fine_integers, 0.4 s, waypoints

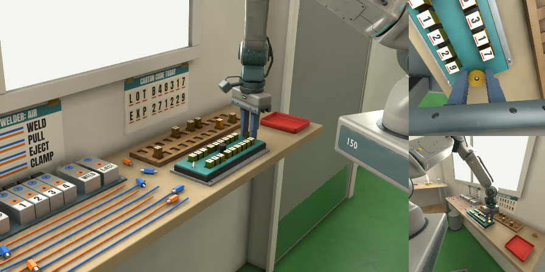R 241 -396 803, 0 0 -100, 20 -98 0, 25. Base. Camera 930 763 1329, -40 -84 -37, -91 42 3
24124,-39647,80319,-31237,-3170,-9,2503,0,0,0

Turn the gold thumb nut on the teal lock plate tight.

24305,-39731,80319,-28924,12223,-27,3,4,-1,2
